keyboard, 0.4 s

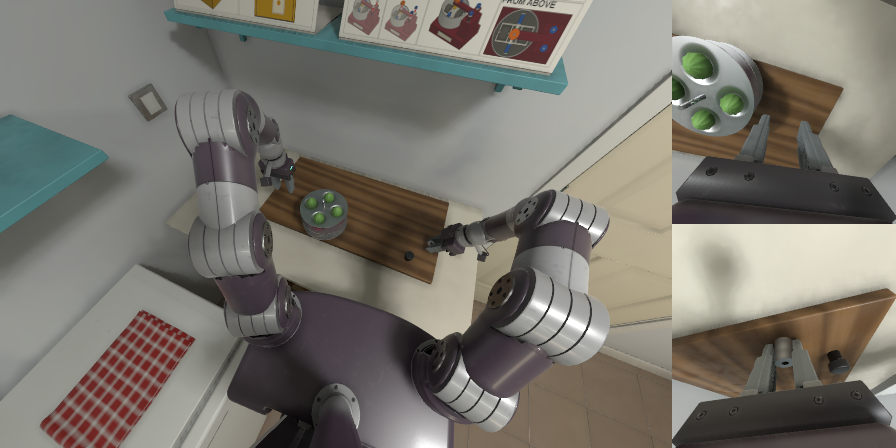R 349 727 374, -41 88 23, -47 1 -88, 25. L -176 575 520, 3 100 7, -95 0 31, 40. Base. Head 18 57. Camera 770, 0 84 54, 100 0 0

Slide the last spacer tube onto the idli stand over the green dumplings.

R> a32 r52 w8 x7 L> d22 r7 s19 i2 q10
